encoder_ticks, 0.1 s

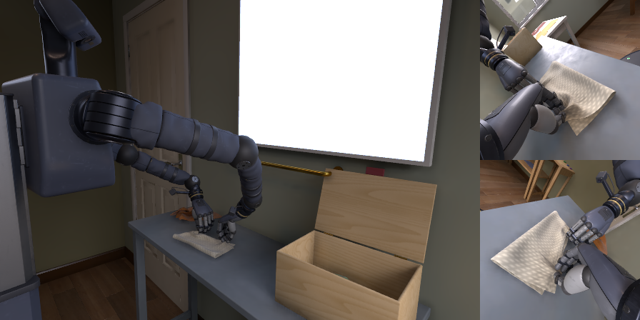R joints 75 23 -125 56 -23 42 78, 552 -119 14, 0 3 -100, -7 100 3, 5, tips 16 43 120, 21 62 124, 4 64 124, -13 63 122, -28 65 109. L joints 62 13 -93 44 122 -59 -95, 542 29 15, -2 -5 -100, 31 95 -5, 0, tips 16 -44 121, 21 -57 124, 4 -57 124, -13 -56 122, -28 -58 109. Torso joints 800. Camera -224 -815 506, 77 62 -15, 63 -77 1
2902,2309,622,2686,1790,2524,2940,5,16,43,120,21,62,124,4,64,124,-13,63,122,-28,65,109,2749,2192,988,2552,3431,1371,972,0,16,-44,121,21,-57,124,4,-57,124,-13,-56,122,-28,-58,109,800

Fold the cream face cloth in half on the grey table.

2898,2307,622,2678,1790,2527,2938,0,17,50,118,21,57,122,4,61,124,-13,62,122,-28,64,109,2747,2184,989,2540,3431,1370,968,0,17,-53,118,21,-49,122,4,-56,123,-13,-54,122,-28,-57,109,799
